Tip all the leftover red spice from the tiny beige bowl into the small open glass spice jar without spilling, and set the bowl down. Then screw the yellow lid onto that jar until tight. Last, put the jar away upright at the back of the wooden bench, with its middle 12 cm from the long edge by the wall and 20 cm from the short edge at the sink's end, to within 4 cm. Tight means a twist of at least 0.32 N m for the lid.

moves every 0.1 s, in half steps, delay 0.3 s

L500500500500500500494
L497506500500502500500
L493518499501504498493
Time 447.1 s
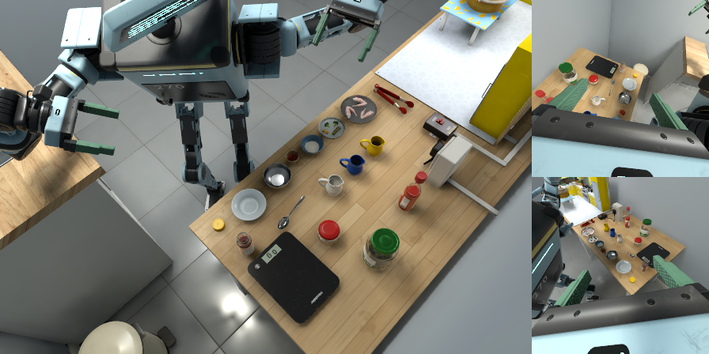C560 R403664377586551508519483403110e315695399 L529662426455553428415501553110e556698508

L485538496503508497500
L479556494504512495494
L474574494505518494500
L468586492506520492494e486530511
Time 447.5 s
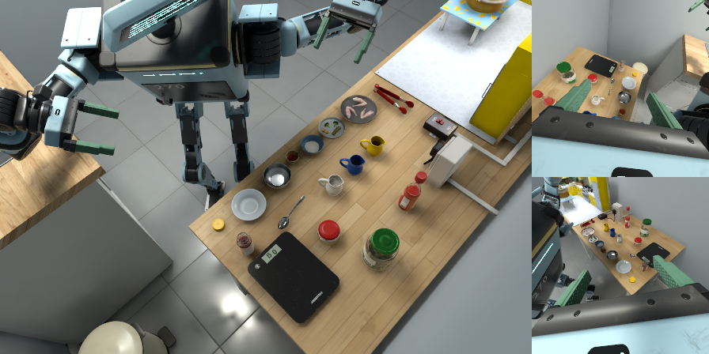C560 R403664377586551508519483403110e315695399 L528663426455554429416502555098e555698508

L466596491508522491500e486532511
L469598490508522491494e486526511
L472598490508522491500e487520513
L476598488508522491494e492514504
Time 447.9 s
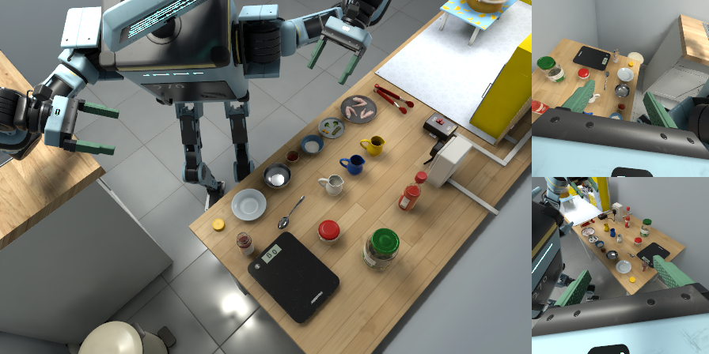C560 R403664377586551508519483403110e315695399 L522681424448559438425503566086e552704511

L481598485508522491500e497508500
L486598483508522491495e502504494
L486598483508522491500
L481596482508522491494
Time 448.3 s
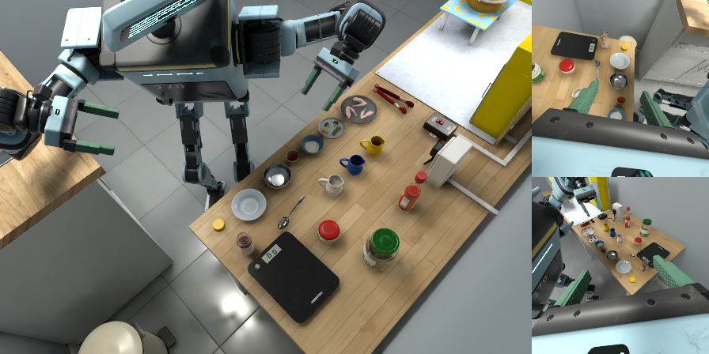C560 R403664377586551508519483403110e315695399 L516703422443566451437504578074e550709513

L476594485508522491500e518488478
L468594489506522489495e519492474
L461590494506520489500e520490470
L456588500508520491500e524484465
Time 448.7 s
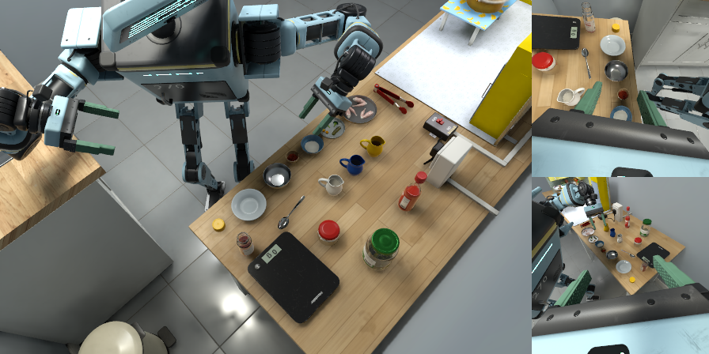C560 R403664377586551508519483403110e315695399 L513722418440571463450503587063e551708511

L455580504506518492500e523480462
L458570507504516493500e520482462
L468552507502512494500e515488469
L478534505503506497500e511494478
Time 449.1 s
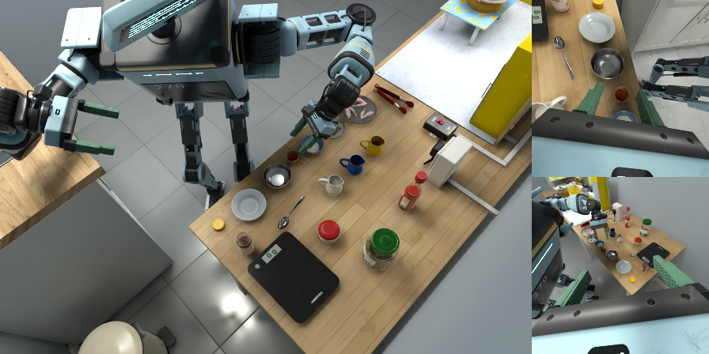C560 R403664377586551508519483403110e315695399 L504742417440577477465501594058e556706504

L487518503501504498500
L496506502
hold
hold
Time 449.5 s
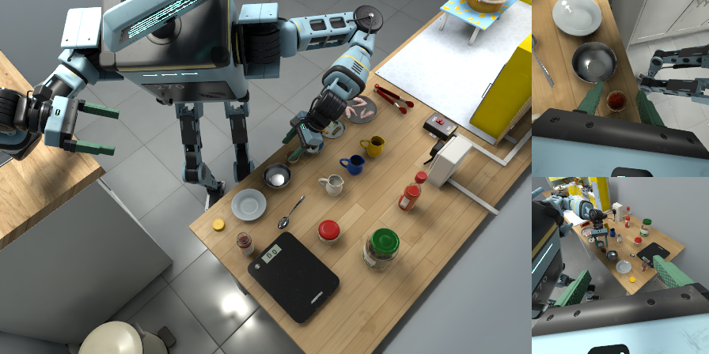C560 R403664377586551508519483403110e315695399 L496754418442580484474500597058e559703497

L504510501
L507524504e501488498
L512534505e504480495
L512538505e506476492
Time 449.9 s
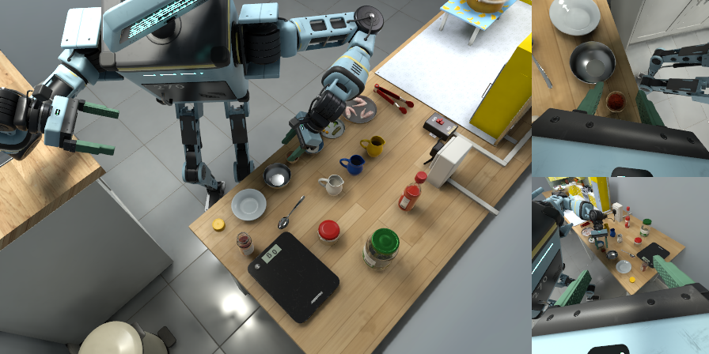C560 R403664377586551508519483403110e315695399 L496755418442580485475500597058e560703497

L507534504e508478491
L504528501e507482485
L500520500e507486488
L500514500e504490485
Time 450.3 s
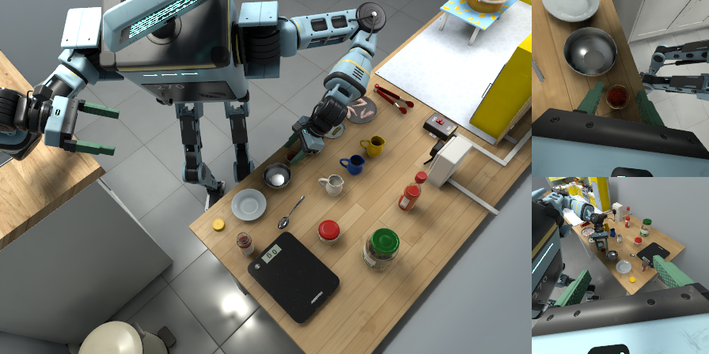C560 R403664377586551508519483403110e315695399 L499762419442580485475500597058e561699496

hold
L500502500
hold
L500500500500500500495
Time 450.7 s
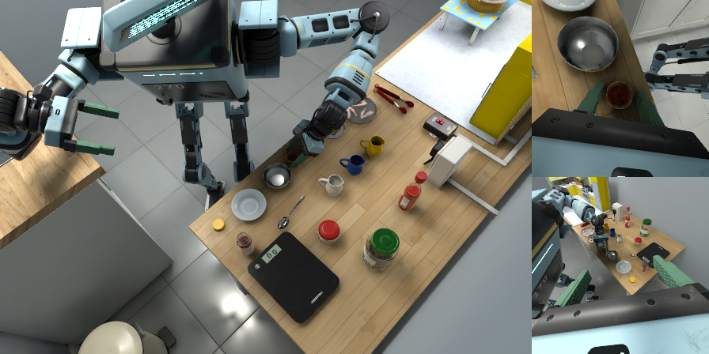C560 R403664377586551508519483403110e315695399 L499766419442580485475500597058e562696493

hold
L500500500500500500495
hold
L500500500500500500495
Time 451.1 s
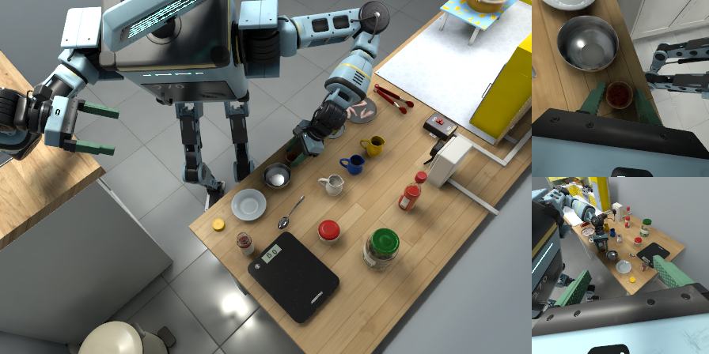C560 R403664377586551508519483403110e315695399 L499766419442580485475500597053e562696493

hold
L500500500500500500495
hold
hold
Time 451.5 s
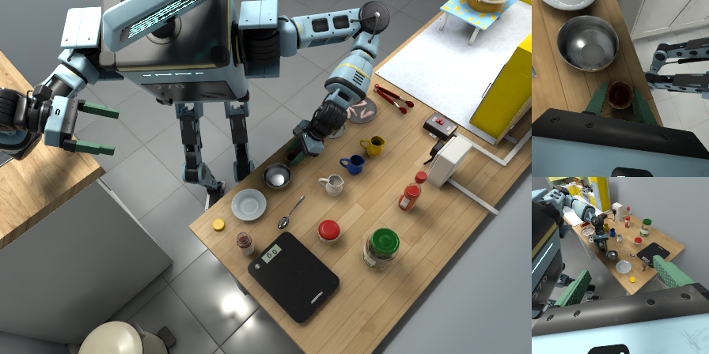C560 R403664377586551508519483403110e315695399 L499766419442580485475500597043e562696493

L500500500500500500505
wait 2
L500490497500502500500
L499478494501504498500
L497464487500508497500
L493454476498512499500
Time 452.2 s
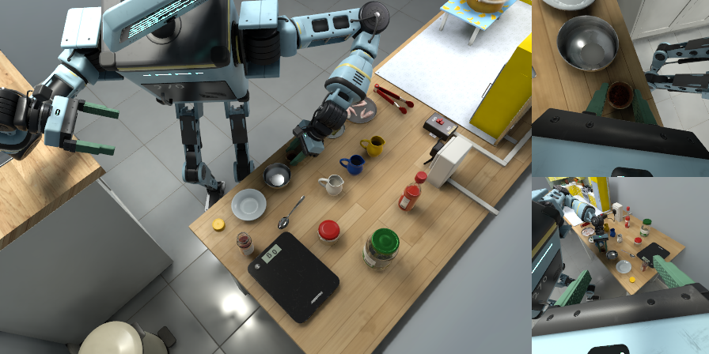C560 R403664377586551508519483403110e315695399 L499766419442580485475500597042e562696493

L485448462500518497500
L479448447500524497500
L472454430500528497500
L465462420500530497500
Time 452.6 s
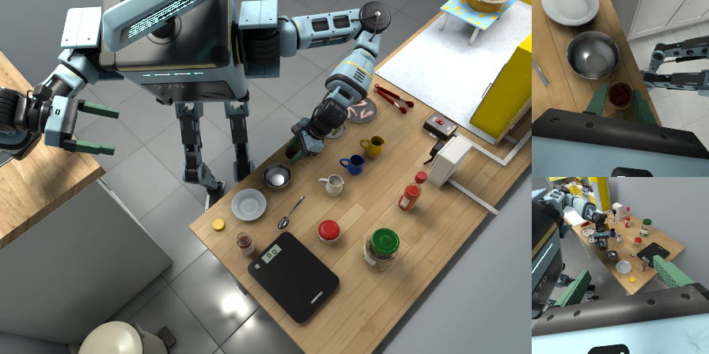C560 R403664377586551508519483403110e315695399 L498759416442580488480501598042e563695490

L463468413499530494500
L464470408498530496500
L465470407498532496500e470460367
L465472410497532495500e459456373
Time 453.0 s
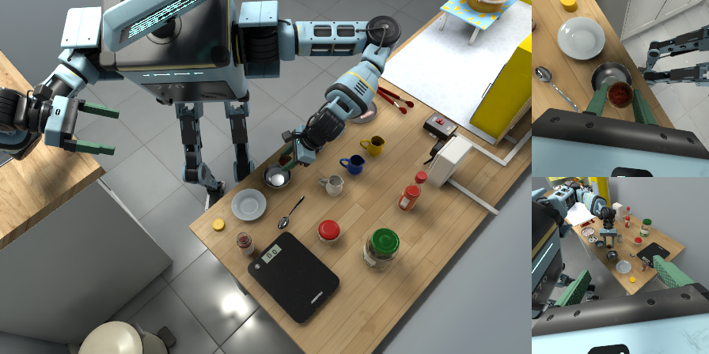C560 R403664377586551508519483403110e315695399 L492749402443582499501501600042e566690466

L465472410497530495500e449462383
L467474408498528493500
L468478409496528489500
L470484413493526484500
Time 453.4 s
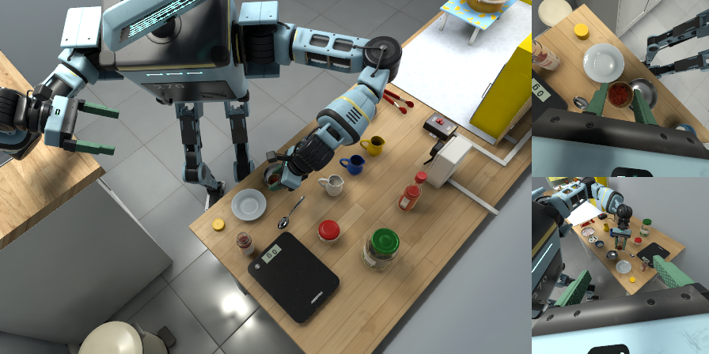C560 R403664377586551508519483403110e315695399 L485743385446584511521501598042e560682436

L473490413488524480500
L476496416486522476500
L478500420485518475500e420474437
L480502427483516473500
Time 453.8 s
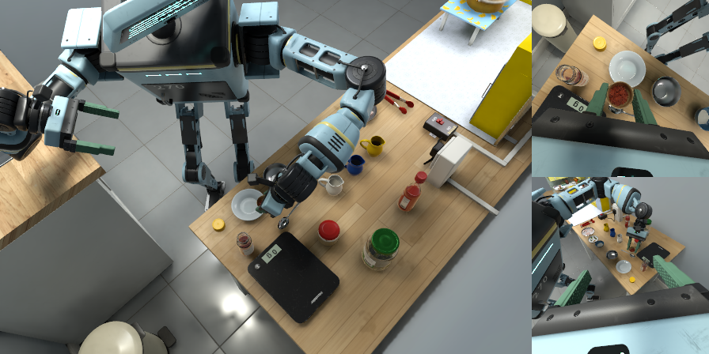C560 R403664377586551508519483403110e315695398 L477738363458588520544501590042e546677414

L484502440482514472500
L487504459480510474500
L493504476480506474500
L496504492480502474500
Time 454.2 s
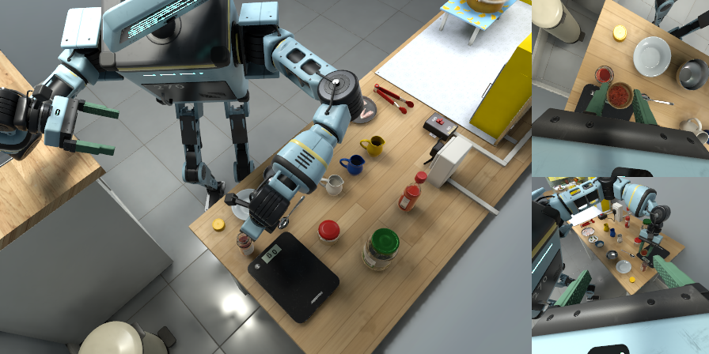C560 R403664377586551508519483403110e315695399 L472738346477596515558501582042e528672400

L498502499479500475500
L499502502481500476500
L499502502482500478500
L499502502485500480500
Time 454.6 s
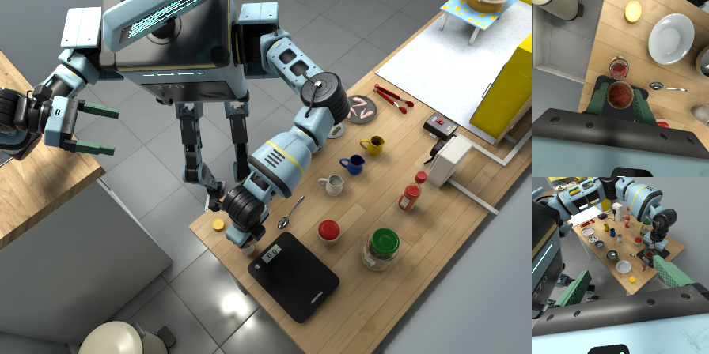C560 R403664377586551508519483403110e315695399 L470739340497600502562500579042e521668396

L499500502490500487500
L499500502494500492500
hold
hold
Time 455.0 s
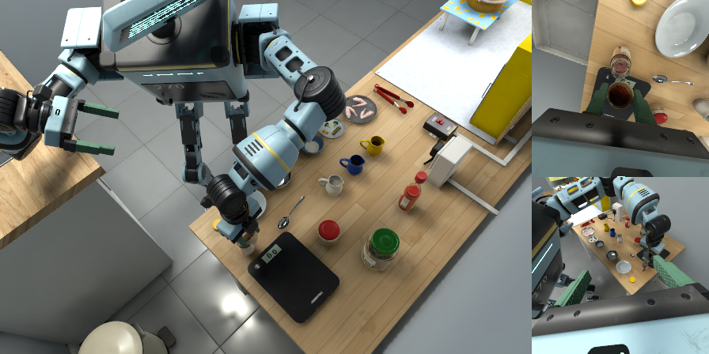C560 R403664377586551508519483403110e315695399 L469739340514598489562500579042e517663396

hold
hold
hold
hold
